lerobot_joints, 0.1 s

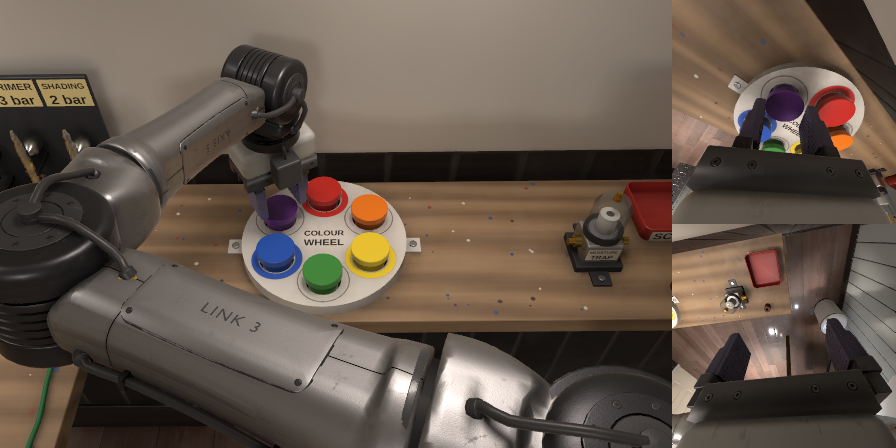R joints 112 37 -87 107 -69 100 -107, 459 -139 309, 0 0 -100, 0 -100 0, 94. L joints 91 69 -101 99 -91 80 -122, 497 440 63, 0 0 -100, 47 -88 0, 44. Torso joints 459. Base. Camera -66 379 637, 66 -2 -75, -4 -100 -1
{"right_j1.pos": 111.7, "right_j2.pos": 36.9, "right_j3.pos": -87.1, "right_j4.pos": 107.1, "right_j5.pos": -68.5, "right_j6.pos": 99.7, "right_j7.pos": -107.4, "right_grip.pos": 100, "left_j1.pos": 91.0, "left_j2.pos": 68.8, "left_j3.pos": -101.1, "left_j4.pos": 98.8, "left_j5.pos": -91.3, "left_j6.pos": 80.1, "left_j7.pos": -122.2, "left_grip.pos": 46, "t1.pos": 459.1, "forward.pos": 0.0, "left.pos": 0.0, "turn_left.pos": 0.0}

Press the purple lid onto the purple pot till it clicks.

{"right_j1.pos": 111.7, "right_j2.pos": 36.9, "right_j3.pos": -87.1, "right_j4.pos": 107.1, "right_j5.pos": -68.5, "right_j6.pos": 99.7, "right_j7.pos": -107.4, "right_grip.pos": 100, "left_j1.pos": 91.0, "left_j2.pos": 68.8, "left_j3.pos": -101.1, "left_j4.pos": 98.9, "left_j5.pos": -91.4, "left_j6.pos": 80.1, "left_j7.pos": -122.1, "left_grip.pos": 34, "t1.pos": 459.1, "forward.pos": -0.1, "left.pos": 0.0, "turn_left.pos": 0.0}
